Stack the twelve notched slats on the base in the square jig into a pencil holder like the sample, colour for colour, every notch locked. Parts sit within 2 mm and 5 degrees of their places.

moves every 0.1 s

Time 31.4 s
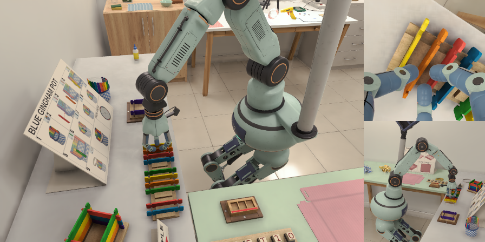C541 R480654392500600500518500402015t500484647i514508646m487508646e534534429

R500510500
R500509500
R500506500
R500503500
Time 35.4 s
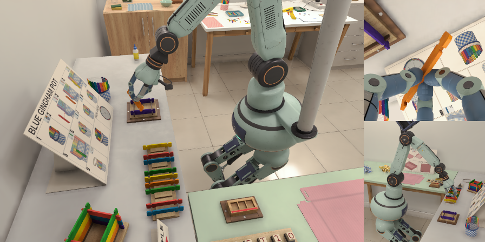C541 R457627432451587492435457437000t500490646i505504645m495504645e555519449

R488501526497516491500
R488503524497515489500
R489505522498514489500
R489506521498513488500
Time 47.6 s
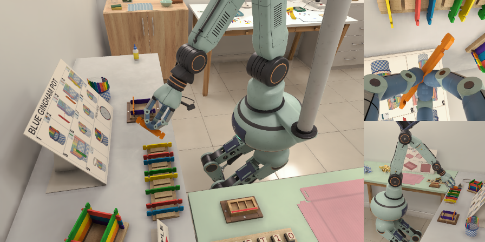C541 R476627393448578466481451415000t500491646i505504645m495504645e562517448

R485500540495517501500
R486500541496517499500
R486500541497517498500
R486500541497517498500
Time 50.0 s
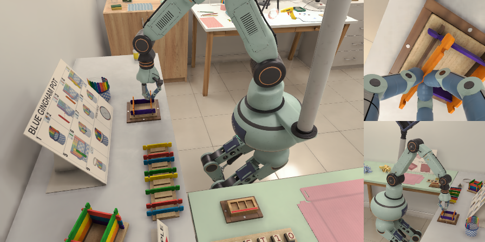C541 R466648460500600500402500482000t500491646i505504645m495504645e533530454

R500501500500500500500
hold
hold
R501503499500498500500
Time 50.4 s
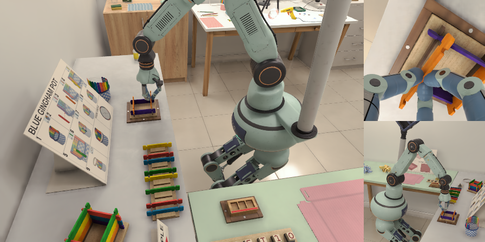C541 R466648460500600500402500482000t500491646i505504645m495504645e533530454

R501505499500495500500
R500506499
R500506500
R500506500
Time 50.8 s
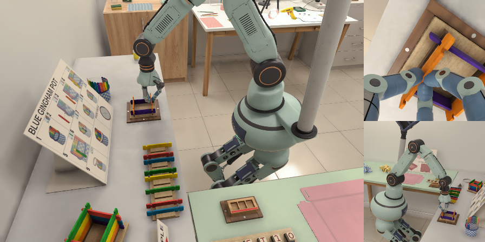C541 R466651460500600500403500478000t500491646i505504645m495504645e532531454

R500506500
R500507500
R500507500
R500504500
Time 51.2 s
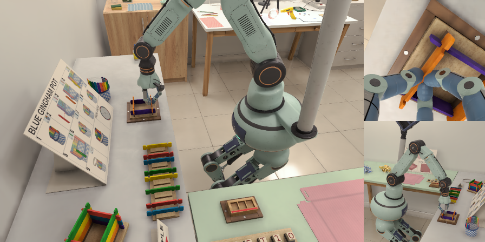C541 R466653460500600500403500478000t500491646i505504645m495504645e530532454

hold
hold
Rt500514492i483489488m517490488
Rt500500501i499500500m501500500
Rt500498500i502501500m498501500
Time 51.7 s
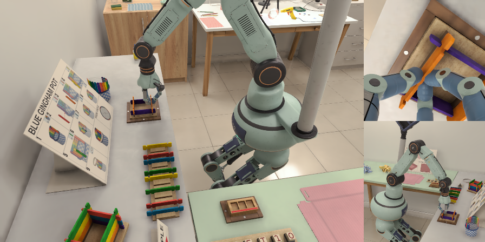C541 R466653460500600500403500478002t500489647i505505646m494505646e530532454

Rt500496500i503502500m497502500
Rt500496499i503501499m497501499
hold
Rt500499500i503501500m497501500
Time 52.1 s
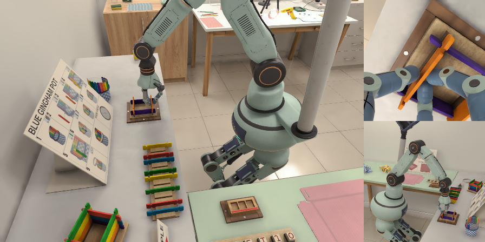C541 R466654460500600500403500478008t500485646i508507645m491506645e530532454

Ri504501501m496502501
R500494500i504501501
R500485500t500499500
R498475499500499502500i502501501
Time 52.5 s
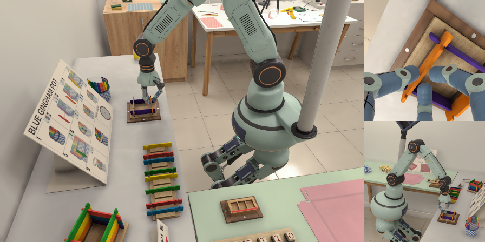C541 R466649460499600500403499478014t500485646i512508646m487508646e532531454

R496467496500498505500i502500501m499500500
R494466492500496509500
R493471487501493513500
R495477483502490515500
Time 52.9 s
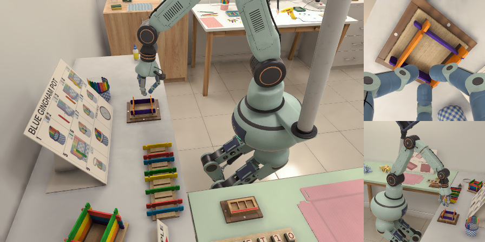C541 R463636455484599500406485470015t500484646i514508647m487508646e543524453

R499482481502490516500
R502486480501489515500
R503489479501488515500
R503492477502488514500
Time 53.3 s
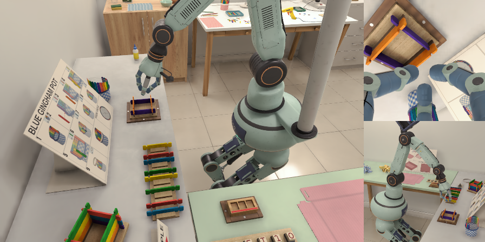C541 R463630446461592498419465454015t500484646i514508647m487508646e555519451

R503493475502487513500
R504495474502486512500
R505497471502485511500
R506498468502484509500
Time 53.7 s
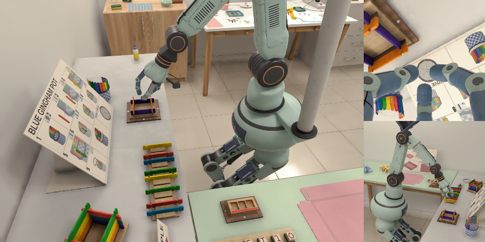C541 R464627434447585491437455437015t500484646i514508647m487508646e561517450

R507499466503483506500
R508500466504483503500
R509500464504482502500
R509500464504482502500
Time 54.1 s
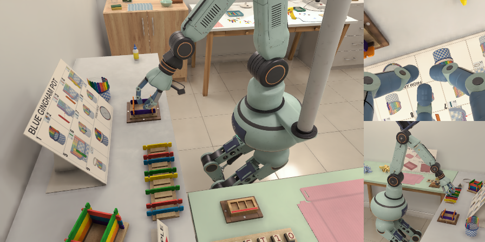C541 R468627419446582483459456420015t500484646i514508647m487508646e563517450

R510500463504482501500
R511500464505482500500
R512500465506483498500
R511501467506484496500
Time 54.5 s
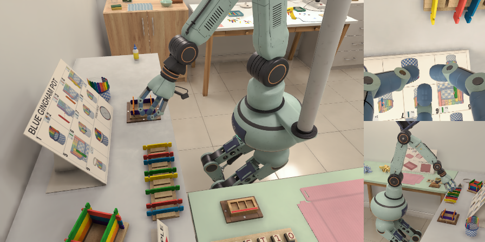C541 R473627404452585477480464409015t500484646i514508647m487508646e562517449

R510503469507484494500
R509505471508485492500
R509506474509486490500
R508507476509487489500
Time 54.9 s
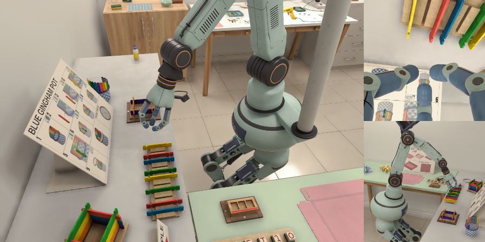C541 R477630393468593480497478403015t500484646i514508647m487508646e556519444

R507509477509488489500
R506512479510489489500
R505515480510490488500
R505518482510491488500
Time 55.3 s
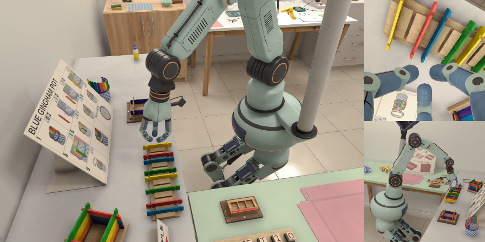C541 R480635384488599491511492401015t500484646i514508647m487508646e547524436

R505522485509492489500
R504525489507494492500
R503528494505496494500
R501526498
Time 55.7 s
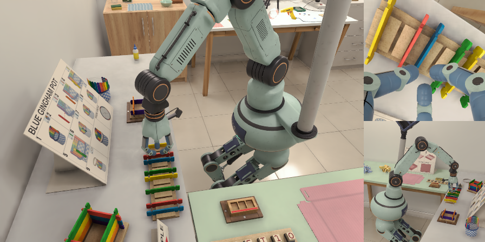C541 R482647380500600500519500402015t500484646i514508647m487508646e537533427

R500522500501500499500
R501515500
R501507500
R500502500499500500500
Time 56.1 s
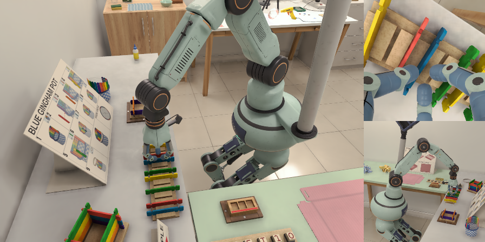C541 R482652380500600500518500402015t500484646i514508647m487508646e534535424

hold
hold
R500504500
R499509501
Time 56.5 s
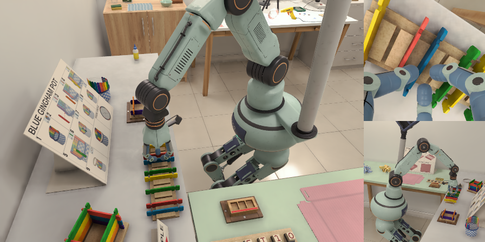C541 R482653380500600500518500402015t500484646i514508647m487508646e534536424

R499511501
R500510500
R500508500
R500506500
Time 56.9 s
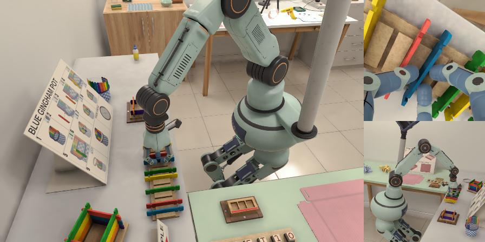C541 R482657380500600500518500402015t500484646i514508647m487508646e532538423

hold
R500501500
hold
hold
Rt500504500i496498500m504498500
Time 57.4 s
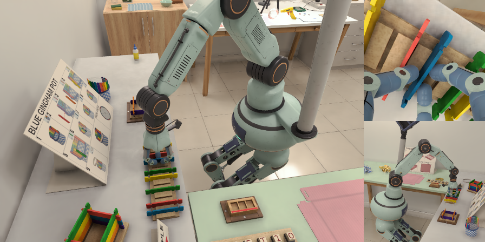C541 R482658380500600500518500402015t500484646i514508647m487508646e532538423

hold
Rt500504500i495498500
Rt500504500i495498500m504498500
Rt500499500i495497500m504497500
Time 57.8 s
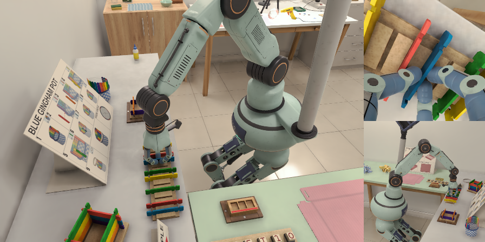C541 R482658380500600500518500402006t500488647i509506647m491506647e532538423

Rt500499500i500499500m504497500
Rm504497500
Rt500505498i493495496m506496497
Rt500517492i479488486m518489486
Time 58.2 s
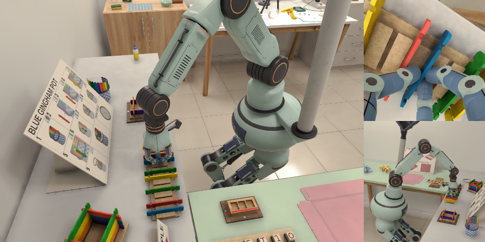C541 R482658380500600500518500402002t500487647i507504646m494504647e532538423

Rt500526484i468482473m529483473
R500495500t500528481i467481469m531482469
R500485500
R499474500500500502500i468481469m531482470
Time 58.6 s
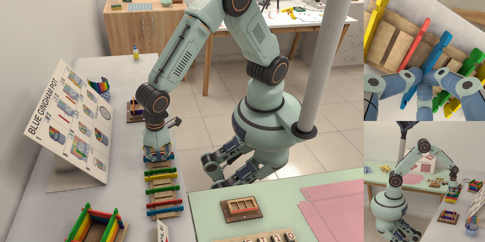C541 R482653380500600500518500402000t500490646i505503646m495503645e533537424

R497465501498500504500
R493463504495500507500
R488465508492500510500
R486470513490500513500
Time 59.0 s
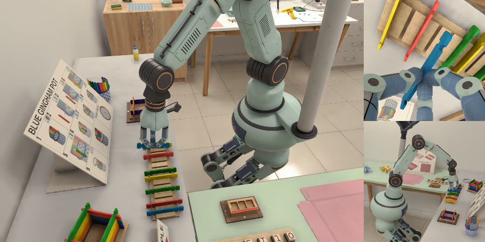C541 R478638382487599491519493402000t500490646i505503646m495503645e541528431

R488477517490500515500
R490482521490500516500
R490485524491500517500
R489488528493501517500
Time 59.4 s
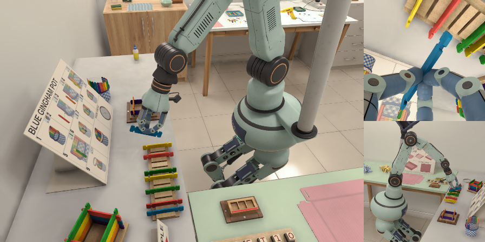C541 R472630391464590477521484404000t500490646i505503646m495503645e552521442

R487490531494502517500
R486493536497502516500
R484496542500502515500
R483498546504502512500
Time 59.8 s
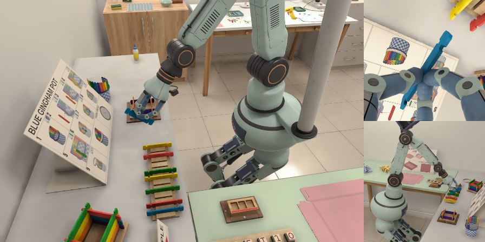C541 R465627408443579476522486404000t500490645i505503646m495503645e559518447

R483500551507503507500
R483500553509503504500
R484500554509503502500
R486500554510504499500
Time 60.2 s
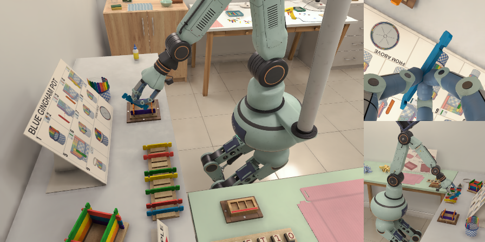C541 R459627429438578488519499402000t500490645i505503646m495503645e559518449

R489500552510503494500
R490501548509502489500
R491502543507502485500
R492504537505502483500
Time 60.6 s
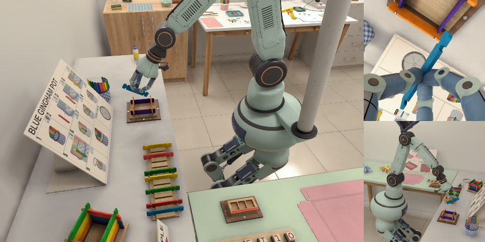C541 R455628449452588499517508402000t500490645i505503646m495503645e555519451

R494506533504502481500
R494508529503501480500
R494510525501501481500
R496512521500501482500
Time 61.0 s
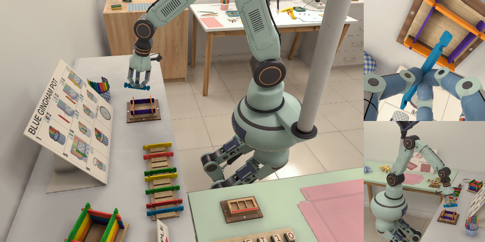C541 R454632461479598501517505402000t500490645i505503646m495503645e542524453

R500513518500500484500
R501516515499500486500
R502519510499500489500
R501521506499500492500
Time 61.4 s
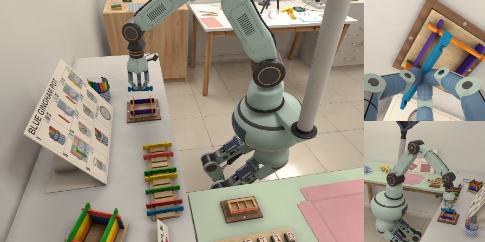C541 R455640467498600500518500402000t500490645i505503646m495503645e531531457

R500520502500500496500
R500515500
hold
R501502500
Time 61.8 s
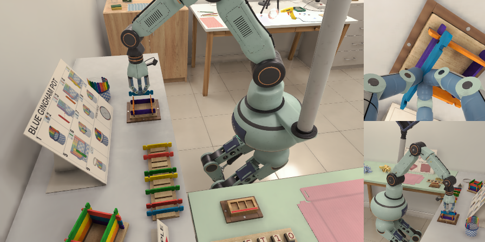C541 R455645467500600500518500402000t500490645i505503646m495503645e527534457

hold
R500500500
R500501500
R501503499500500499500
R501504499
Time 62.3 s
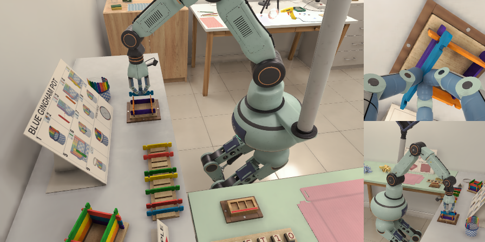C541 R455646467501600500518500402000t500490645i505503646m495503645e526535457

R501505499
R500505500
R500506500
R500507500
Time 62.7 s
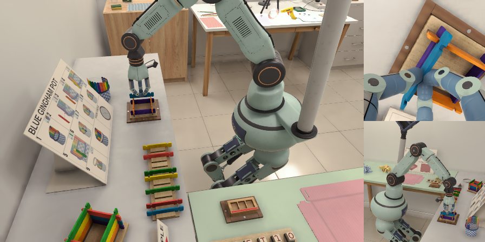C541 R455648467501600500518500402000t500490645i505503646m495503645e525536457

R500507500
R499506500
hold
hold
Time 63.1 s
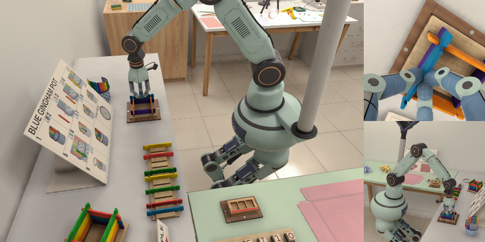C541 R455650467501600500518500402000t500490645i505503646m495503645e524536457

R500501500t500522486i473484476m526484477
Rt500509496i489493493m511493493
Rt500499500i501500500m499500500
Rt500497500i502501500m498501500
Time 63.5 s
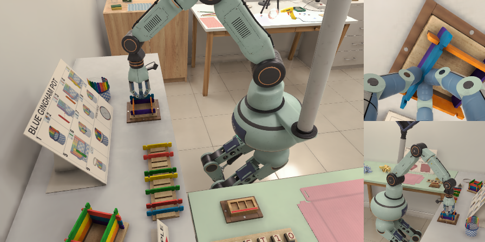C541 R455650467501600500518500402002t500488646i506504646m494504646e524536457

Rt500496500i504502500m496502500
Rt500497499
hold
Rt500500499i504502500m496502500
